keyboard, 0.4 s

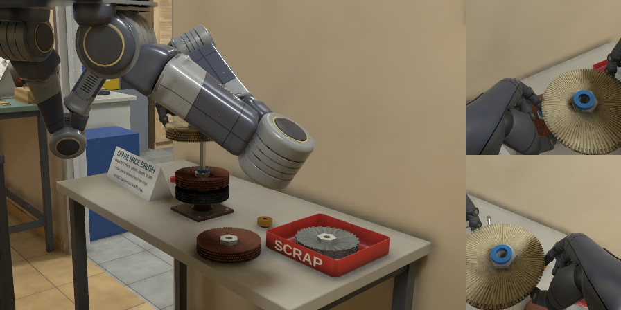R -37 227 1143, -21 94 26, 77 0 64, 23, tips 13 21 124, 14 75 125, 6 43 73, -10 40 65, -22 39 58. L -127 226 1249, 23 94 -26, -75 0 -66, 24, tips 12 -20 124, 14 -75 125, 6 -43 73, -10 -41 65, -22 -39 58. Base. Camera 473, 0 23 97, 100 -2 0

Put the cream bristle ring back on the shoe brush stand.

R> d7 r31 w63 q3 x1 L> d2 r31 w58 q3 x2
